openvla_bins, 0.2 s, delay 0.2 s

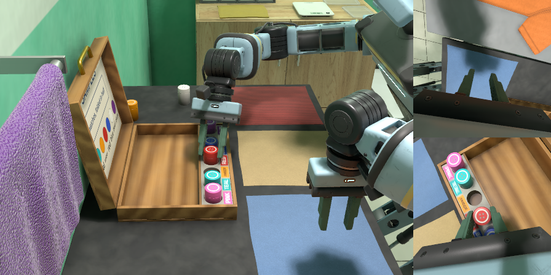R 10 33 1123, -13 99 4, -97 -14 20, 35. L 224 146 825, 0 85 52, -100 2 -3, 34. Base. Camera 680, 0 -85 -53

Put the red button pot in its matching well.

128 130 129 128 128 128 67 128 128 128 128 128 128 78 128 128 128
